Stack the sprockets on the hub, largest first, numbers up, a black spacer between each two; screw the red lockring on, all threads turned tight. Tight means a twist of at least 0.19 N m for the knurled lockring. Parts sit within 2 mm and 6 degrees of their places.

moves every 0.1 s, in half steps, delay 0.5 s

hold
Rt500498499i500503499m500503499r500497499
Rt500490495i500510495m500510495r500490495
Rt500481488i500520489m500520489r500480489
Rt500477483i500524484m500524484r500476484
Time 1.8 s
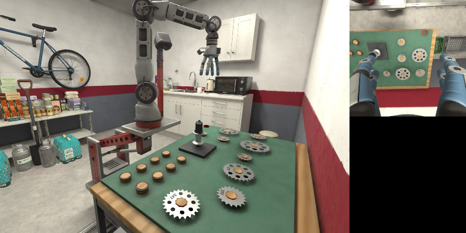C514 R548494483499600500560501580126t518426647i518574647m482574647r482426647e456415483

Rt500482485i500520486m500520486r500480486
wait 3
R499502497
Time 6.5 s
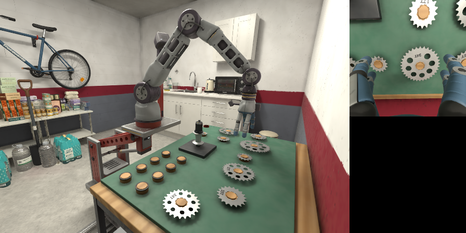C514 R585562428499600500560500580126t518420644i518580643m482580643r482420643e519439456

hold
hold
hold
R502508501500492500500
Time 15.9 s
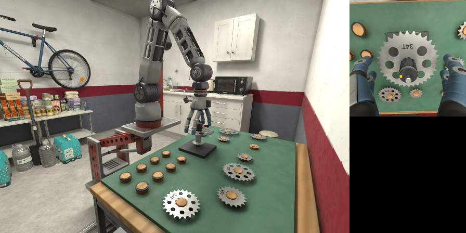C514 R526556426499600501560499580126t518421643i518579643m482579644r482421644e481420463

R461500444499464502500t500502500i500490500m500490500r500511500
R464514446497464501500t500505500i500489500m500489500r500511500
R466526452497464501500t500508500i500489500m500489500r500511500
R468534456498462499500t500510500i500489500m500489500r500511500
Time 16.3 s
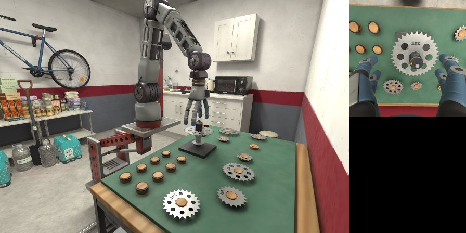C514 R523544420500600501553499585122t518433647i518570647m482567647r482432647e473418467

R472546460500462500500t500510500i500489500m500489500r500511500
R476554467499464502500t500510500i500489500m500488500r500511500
R480564472497466501500t500509500i500488500m500488500r500512500
R482574475498468499500t500509500i500488500m500488500r500512500
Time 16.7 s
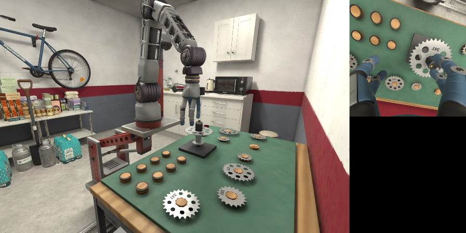C514 R515543409500600501531499595106t518436647i518558647m482555647r482446647e472418464

R487576483498476499500t500509500i500488500m500489500r500511500
R493570489500484500500t500509500i500490500m500495500r500505500
R496554495t500510500i500495500m500496500r500504500
R498540496t500510500i500496500
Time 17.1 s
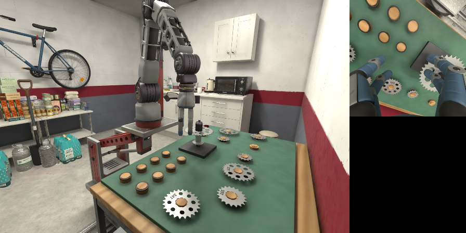C514 R509552401500600501505499600081t518448647i518545647m482542647r482458647e475421455

R498522499497500501500t500511500m500498500
R500512500t500508498i500486496m500486496r500513496
Rt500501500i500499500m500499500r500501500
Rt500502500i500499500m500499500r500500499
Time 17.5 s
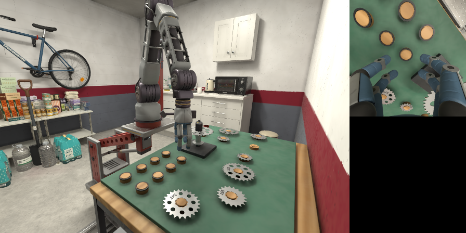C514 R506566397500600501487499599056t518459647i518531647m482530647r482470647e480426443

Rt500500501i500506502m500506502r500494502
R500504500r500497501
R499514497
R499526497i500501500m500501500
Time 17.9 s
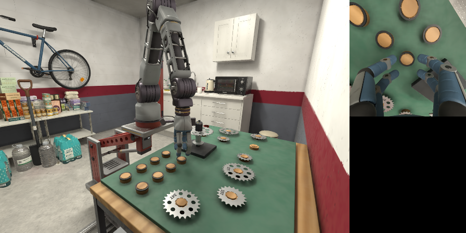C514 R506572396500600500486500599038t518472647i518526646m482526646r482474646e482429438

R500536496
R499536497
R499530497
R500518500
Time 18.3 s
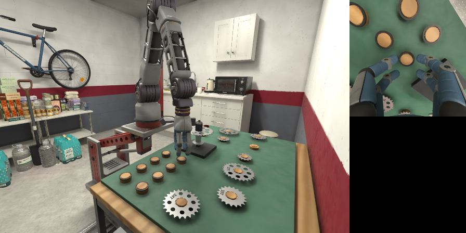C514 R506572396500600500486500599038t518472647i518526647m482526647r482473647e482429438

hold
hold
R500500500t500503500i500498500m500498500r500502500
Rt500506500i500494500m500494500r500506500
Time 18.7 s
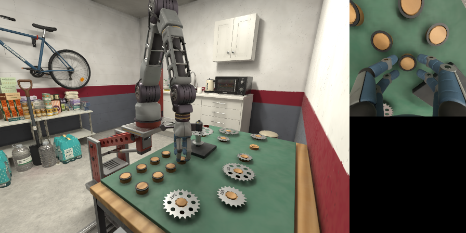C514 R506579396500600500486500599039t518472647i518527647m482527647r482473647e485432433

hold
Rt500506500i500494500m500494500r500506500
Rt500503499i500497499m500497499r500503499
Rt500503499i500497499m500497499r500503499
hold
